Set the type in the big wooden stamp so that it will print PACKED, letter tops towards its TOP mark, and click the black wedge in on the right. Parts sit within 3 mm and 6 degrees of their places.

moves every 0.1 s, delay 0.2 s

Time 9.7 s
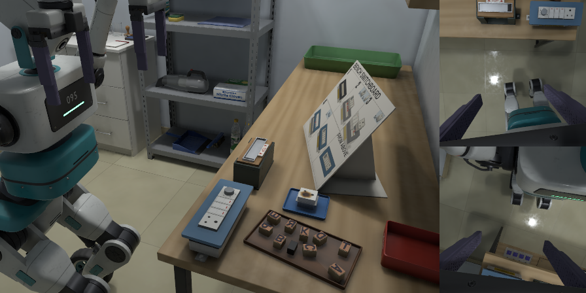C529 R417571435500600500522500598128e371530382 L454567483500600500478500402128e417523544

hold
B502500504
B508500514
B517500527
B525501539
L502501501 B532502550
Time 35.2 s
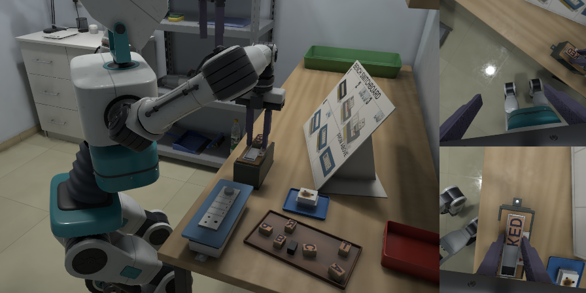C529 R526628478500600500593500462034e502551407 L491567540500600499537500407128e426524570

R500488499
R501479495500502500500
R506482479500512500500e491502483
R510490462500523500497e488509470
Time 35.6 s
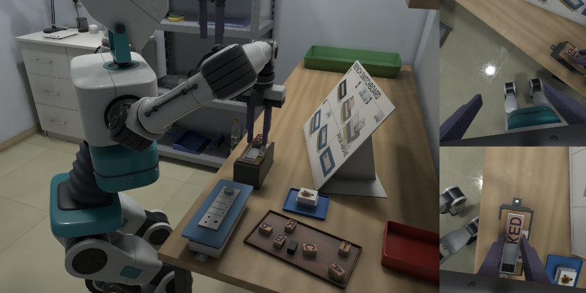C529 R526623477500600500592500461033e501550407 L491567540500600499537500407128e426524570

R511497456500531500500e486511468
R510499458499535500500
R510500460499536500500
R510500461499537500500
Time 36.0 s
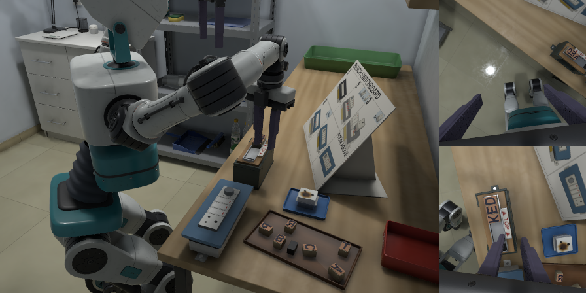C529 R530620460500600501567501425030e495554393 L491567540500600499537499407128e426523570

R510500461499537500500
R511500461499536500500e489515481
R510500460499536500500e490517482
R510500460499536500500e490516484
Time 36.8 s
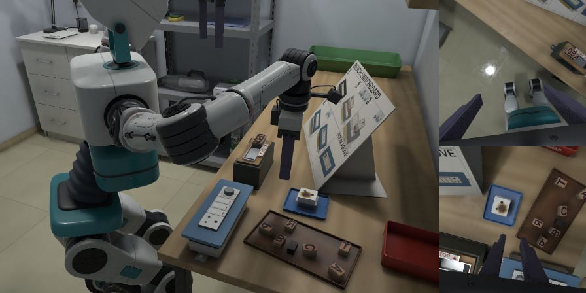C529 R539620425500600501461501408030e484569376 L491567540500600499537499407128e426524570

R510499461499536500500e495514492
R510500461499536500500e496513494
R511503461499536500500e497514495
R510507462499536500500e498515495
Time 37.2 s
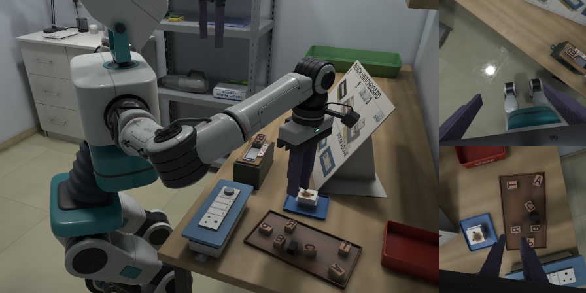C529 R543620407500600501418501443030e481576372 L491567540500600499537499407128e426524570

R509517465498536500500e499520495
R508527470498534500500
R505529481499525500500
R502524491499515500500
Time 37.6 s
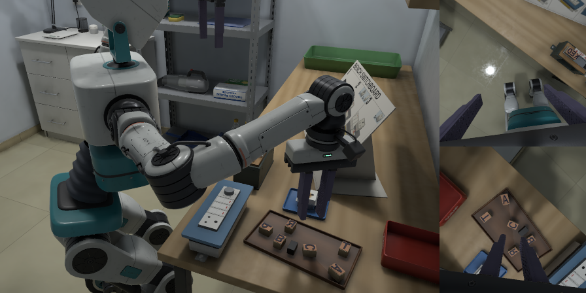C529 R547628392500600501400500495030e480586369 L491567540500600499537499407128e426523570

R501516497499507500500
R501509499500503500500
hold
hold
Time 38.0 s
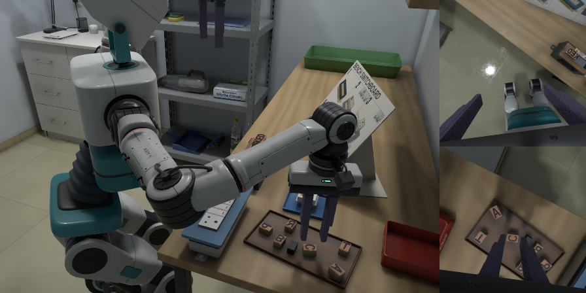C529 R547636390500600500400500510030e480592369 L491567540500600499537499407128e426523570

hold
R499509500
R499518500
R500518500
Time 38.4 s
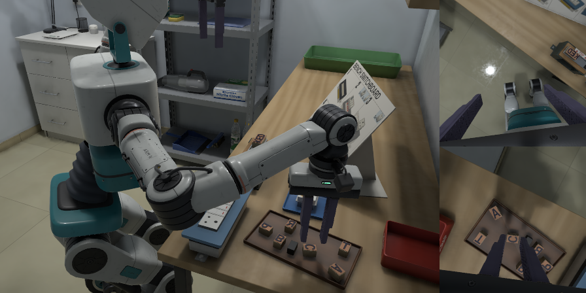C529 R547637390500600500400500510030e480594369 L491567540500600499537499407128e426523570

R500515500
R500513501
R500511501
R500507502
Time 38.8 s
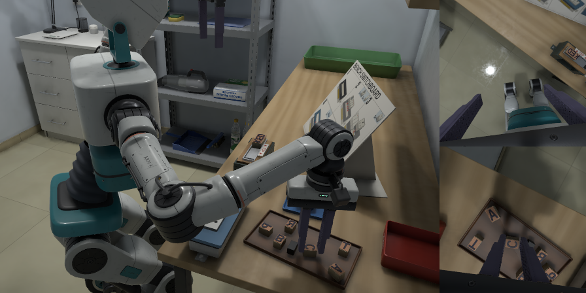C529 R547644390500600500400500510030e479601369 L491567540500600499537500407128e426523570

R500502505
R500500506
R501500506500500500489
hold
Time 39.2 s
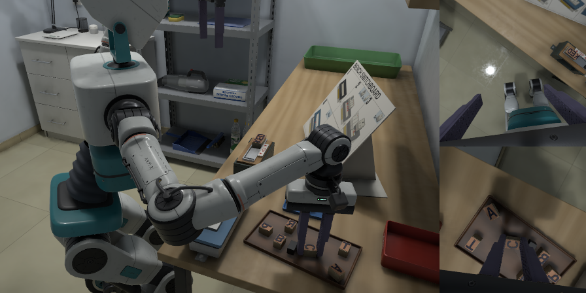C529 R547646392500600500400500510030e479601369 L491567540500600499537500407128e426523570

hold
hold
hold
hold
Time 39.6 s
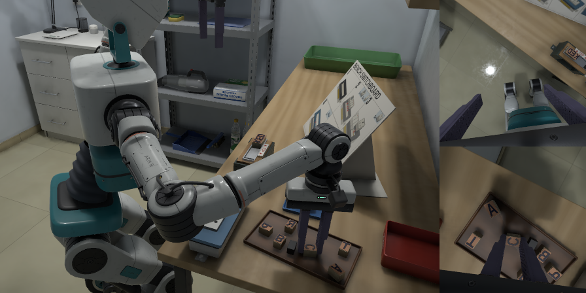C529 R548646392500600500400500510027e479599369 L491567540500600499537500407128e426523570

R500498500
R500488500
R500476501500498500500
R499463503500489500500
R498455506500479500500
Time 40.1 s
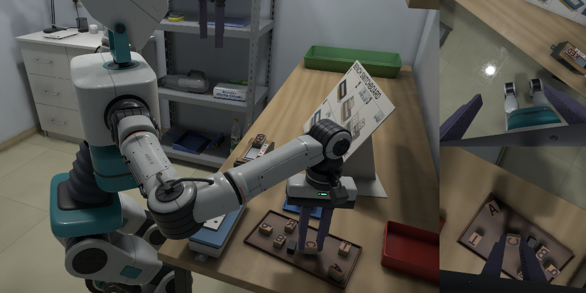C529 R548641393500600500400500509027e480595369 L491567540500600500537500407128e426523570

R496458513500471500500
R494466520500466500500
R492475526500464500500
R491482531501464500500e503485506
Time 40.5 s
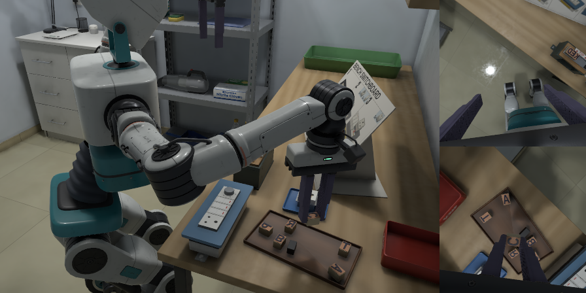C529 R546623398500600500405500467027e480578371 L491567540500600500537500407128e426523570

R490490534501464500500
R489496535501464500500
R489498536500464500500
R489499537501464500500
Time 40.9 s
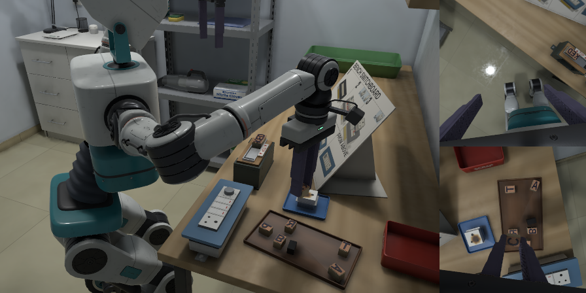C529 R541618413500600500438500422027e481571373 L491567540500600500537500407128e426524570

R489500537501464500500
R489501536501464500500
R489500536501464500500
R489500537501464500500e510488513
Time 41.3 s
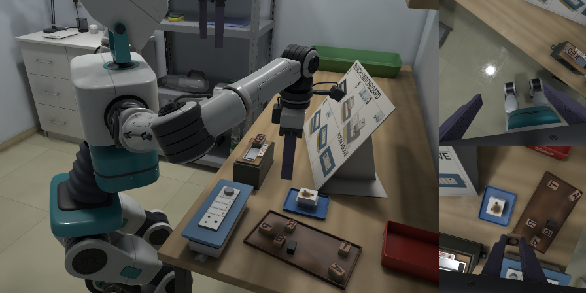C529 R537618429500600499489499401027e484564378 L491567540500600500537500407128e426524570

R489500537501464500500e512489515
R489500536501464500500e512488517
R489500536501464501500e512487518
R489500537501464500500e512487520
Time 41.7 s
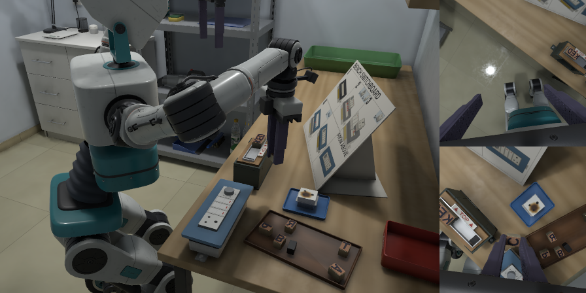C529 R532618445500600499544499410027e489558385 L491567540500600500537500407128e426523570

R488500538501463500500e512488522
R488500539501465500500e513489524
R489502539501473500500e513489526
R489506535501482500500e512491525
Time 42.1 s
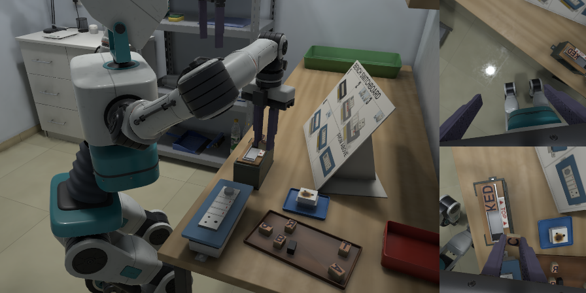C529 R527618463500600499585499447027e494552395 L491567540500600500537500407128e426523570

R493512522501491500500
R498516508
R500514501
R500509500
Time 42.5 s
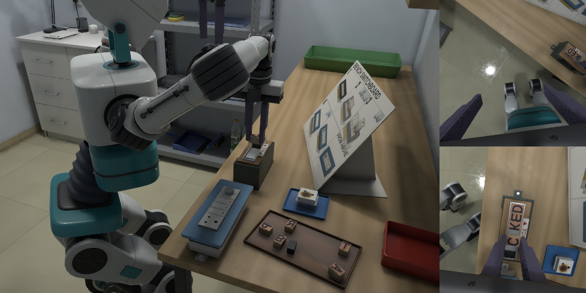C529 R524622473500600500593500463027e498550402 L491567540500600500537500407128e426523570

hold
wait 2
R501501500
R502503501
R501504501
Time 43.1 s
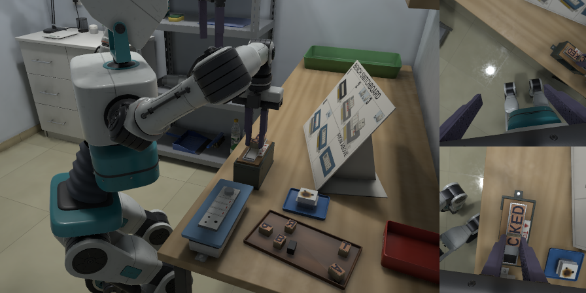C529 R524625473500600500593500462027e499550402 L491567540500600499537500407128e426523570

R500504501
R500504501
R501504501
R501503501
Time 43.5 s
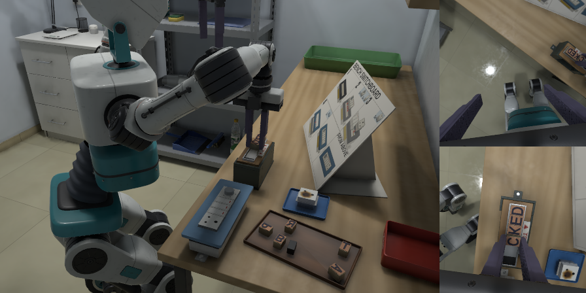C529 R524627473500600500593500462027e499551403 L491567540500600499537500407128e426523570

R500502501500500500510
R500501500500500500506
hold
hold
